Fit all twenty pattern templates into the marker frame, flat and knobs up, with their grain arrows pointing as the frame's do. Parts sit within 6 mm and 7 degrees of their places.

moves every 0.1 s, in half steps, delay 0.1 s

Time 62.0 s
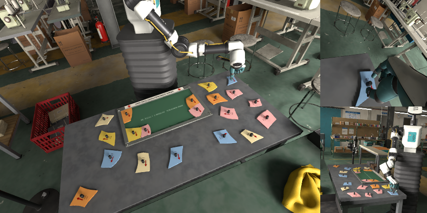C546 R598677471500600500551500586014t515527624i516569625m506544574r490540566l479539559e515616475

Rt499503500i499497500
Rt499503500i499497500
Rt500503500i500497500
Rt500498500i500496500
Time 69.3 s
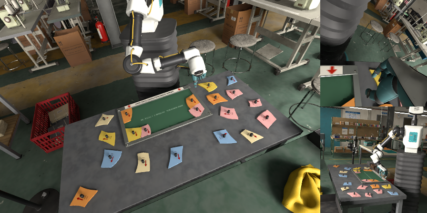C546 R538668452500600500530500595018t515523625i515570625m507543574r490540566l479539559e453613434

R621496539500508500500
R620498537498508501500
R621498539498508501500
R619496540499508498500
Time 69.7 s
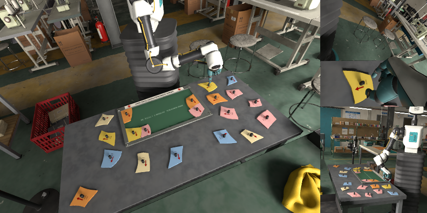C546 R563668460500600500535500594018t515524625i515570625m507543574r490540566l479539559e479627455

R618496538499508498500
R614498536499506498500
R602508532499506498500
R583520526499506498500
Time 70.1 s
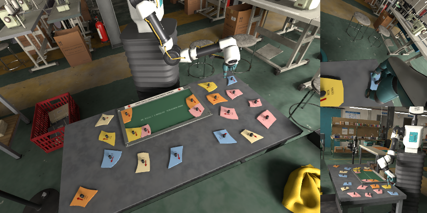C546 R587668468499600501539499592018t515524625i515570625m507543574r490540566l479539559e504625469

R558528518
R534528511
R515518504499502498500
R504506502
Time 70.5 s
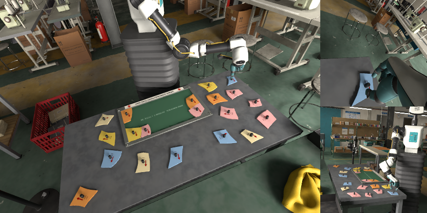C546 R598674471499600501541500591018t515524625i515570625m507543574r490540566l479539559e517619474

hold
hold
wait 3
R496496501
hold
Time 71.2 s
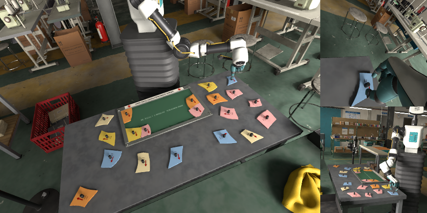C546 R598674471500600500542500591018t515524625i515570625m507543574r490540566l479539559e518618474

R497496499
R498496501
hold
hold
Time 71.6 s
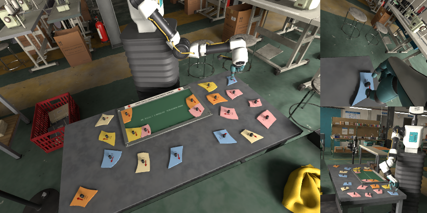C546 R598674471500600500542500591018t515524625i515570625m507543574r490540566l479539559e517619474

R499508503t500506500i500496500
R502518503499500498500
R502522503t500506500i500496500
R501518502t500505500i500496500
R498510501t500505500i500496500
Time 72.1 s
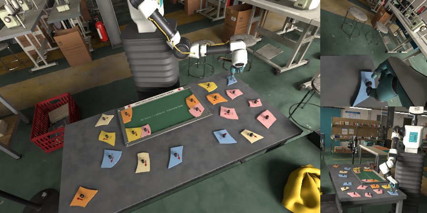C546 R598678471500600500542500591011t515529625i515567625m507543574r490540566l479539559e518618474

Rt500505500i500495500
Rt500505500i500495500
Rt500505500i500495500
Rt500506500i501495500
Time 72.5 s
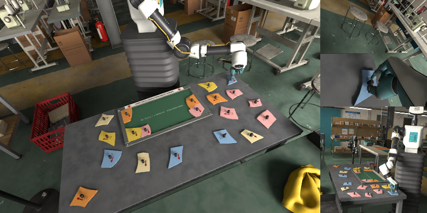C546 R599679471500600500542500591003t515535625i515562626m507543574r490540566l479539559e518618474

Rt500504499i500497499
R499484503t500507497i501493497m500500498r500501498l500501498
R496470501t501507497m500500497r500500497l501500497
R481458496t501509498i502490498m500500497l501500497
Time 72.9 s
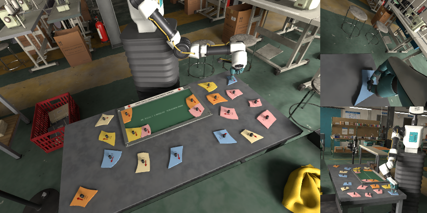C546 R598679471500600500542500591001t515536625i515560626m507543573r490540565l478539559e518618474

R459456489498496501500t501509498m500500497r500500497l501501498
R433456483500494500500i501491498m500500497r500500497l500500498
R411460476500492500500
R388476467501490502500m500500497r500501498l500500498
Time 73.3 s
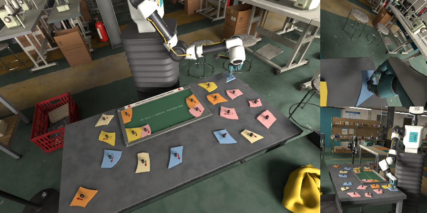C546 R591670469501600499540500592000t515536625i516560626m507544569r490540561l479540556e510623472

R377490461501488502500
R368498459501488502500
R369498461501488502500m500501498r499501498l500501499
R368498462501486502500
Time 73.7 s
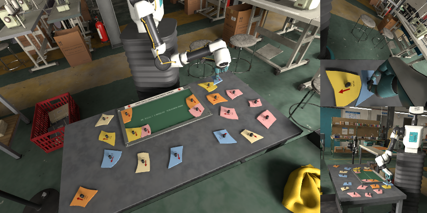C546 R567667461501600499533500594000t515536625i516560626m507544567r491541560l479540554e487628460

R369500461501486502500
R372500461500488500500
R378500462501490502500
R391508468501490502500
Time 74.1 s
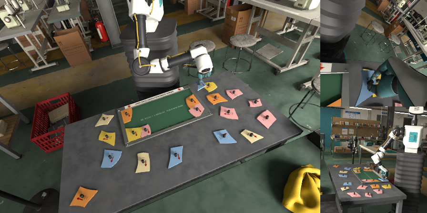C546 R540668452501600499524501597001t515536625i516560626m507545565r490542558l478541553e459618439

R409522472501490502500
R434530482
R458532488500496500500
R481520494
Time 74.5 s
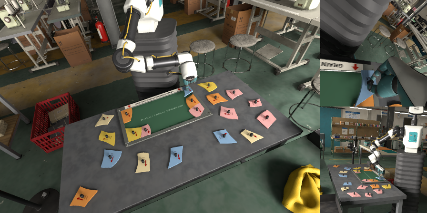C546 R521672446500600499518501598001t515536625i516560626m507545565r490542558l478541553e445598424

hold
hold
R501498502
hold
R501498502503502501500
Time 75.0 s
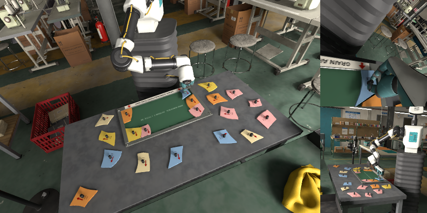C546 R518675445500600499517500598001t515536625i516560626m507545565r490542558l478541553e444597424

R503498498506508501500
R504502495506510501500
R503510498
R504512502
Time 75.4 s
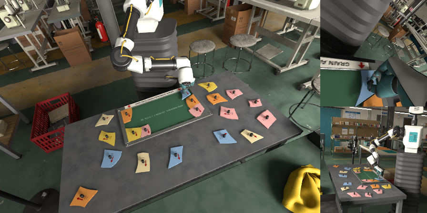C546 R518675445500600503522498598001t515536625i516560626m507545565r490542558l478541553e444596423

R507506507
R510502508
R513498508
R514498507
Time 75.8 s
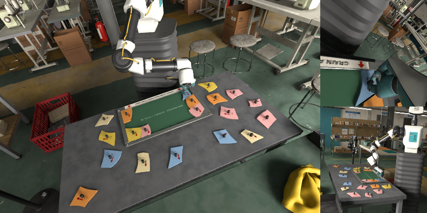C546 R520677445500600503522497598001t515536625i516560626m507545565r490542558l478541553e444600426

R513500508
R510502508
R506500505
Rt502508498i501493498
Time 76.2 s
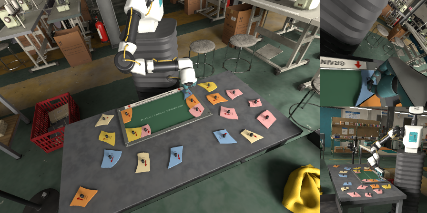C546 R522677447500600503522497598001t515536625i516559626m507545565r490542558l478541553e445604428

Rt502507498i501494498m500499501r500500501
Rm500499502l501500501
Rt501506498i501495498l500500501
R501498502t500502500i500498500m500501500
R501496502t500499500i500501500m500501499r500500499l500500499
Rt500497500i500503500l500500499
Rt500495500i499504500m500500499
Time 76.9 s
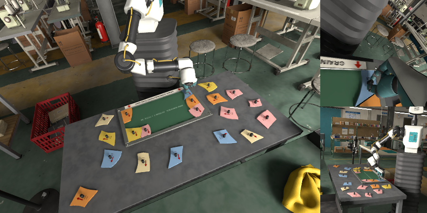C546 R522677447500600503522497598002t515535625i515561626m507545566r490542559l478541554e445604428

R501492502t500486499i499513499m500500502r500500502l501499502
R502484503t500489499i499509499m499501503r500499504l501499504
R501474502t500493499i500505499m499499506r500500504
R503464501m500498504r500500503l500500503
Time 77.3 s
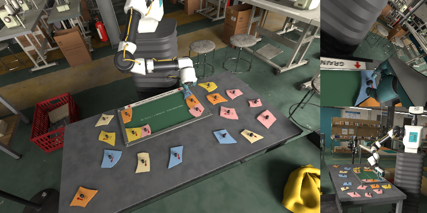C546 R522676447500600503522497597018t515525625i515571625m507545568r490541560l479540555e445603427

R507460496500510500500m500499504r500500502
R513464491500520500500r500500502l500500502
R520476484500534500500m500500502r500500502
R529488478500548500500
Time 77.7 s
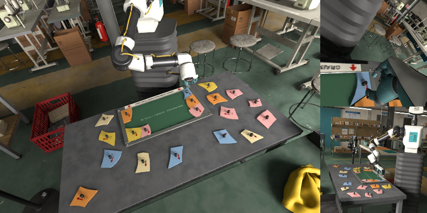C546 R523669445500600502528498596020t515523624i515571625m506544573r490541564l478540558e446592419

R534496472500560500500m500500501r500499501
R540498466500568500500r500499501l501499501
R541498465500570500500
R543498464497572499500
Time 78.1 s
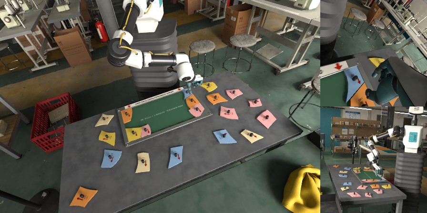C546 R530668439501600502563498577019t515523624i515571625m506543574r490540566l478539559e445583415

R542498466497572499500
R542498466497572499500
R544498465497574499500
R543500464498574501500
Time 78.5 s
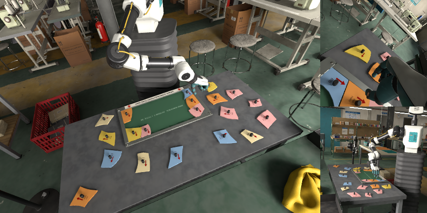C546 R538668432501600502593498537019t515523624i515571625m506543574r490540566l479539560e441591421

R543500464498574501500
R545500462498574501500
R545498462497574499500
R543498464498574501500
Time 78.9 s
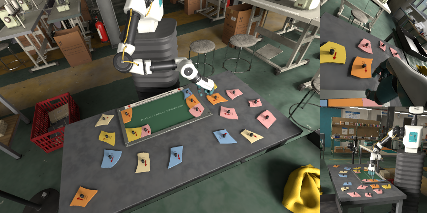C546 R546668424501600501599499486019t515523624i515571625m506543574r490540566l479539560e443609435

R541500465497574502500
R543500464497574502500
R543498464498574501500
R543498464499574503500
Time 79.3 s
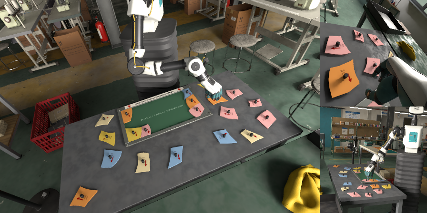C546 R555668416501600500579499439019t515523624i515571625m506543574r490540566l479539560e457624450

R543498464499574503500
R542498466499574503500
R542498466499574503500
R542498466499574503500
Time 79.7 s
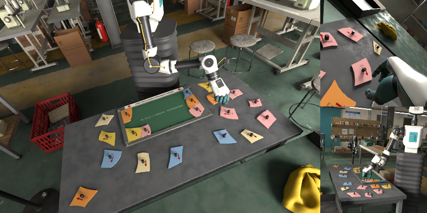C546 R563668408501600501539500408019t515523624i515571625m506543574r490540566l479539560e478629458

R537508470498564501500
R530518477498552501500
R519526485498538501500
R513526491498526501500
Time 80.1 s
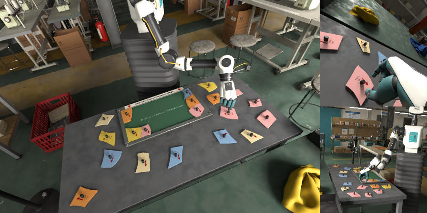C546 R571670401500600500495500400019t515523624i515571625m506543574r490540566l479539560e499625461

R505518497500514500500
hold
hold
hold
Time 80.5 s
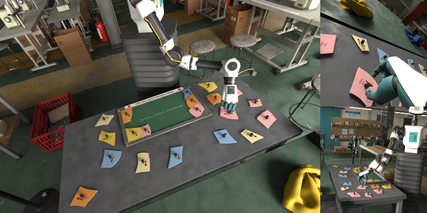C546 R573675400500600500482500402019t515523624i515571625m506543574r490540566l479539560e505622461

hold
R498508504t500504500i500496500
R498518504498500501500
R498522504t500504500i500496500
R499516503t500504500i500496500
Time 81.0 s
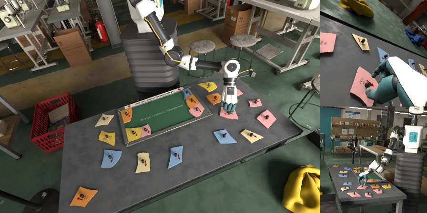C546 R573677400500600500482500402015t515526624i515569625m506543574r490540566l479539560e505622462

R498510504t500504500i500496500
Rt500504500i500496500
Rt500504500i500496500
Rt500503500i500496500
